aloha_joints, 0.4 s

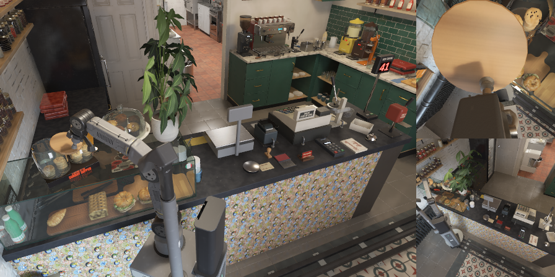R joints -4 -3 -4 72 -1 78 1, 502 -1 536, 55 -1 -84, -1 -100 0, 0. Torso joints 582. Base. Camera -410 701 1256, 29 -77 -57, -94 -35 0
[-0.070, -0.046, -0.065, 1.252, -0.013, 1.357, 0.018, 0.00, 0.582, 0.000, 0.000, 0.000]

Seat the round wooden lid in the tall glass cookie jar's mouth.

[-0.046, 0.289, -0.074, 0.848, 0.026, 1.415, 0.000, 0.00, 0.582, 0.000, 0.000, 0.000]
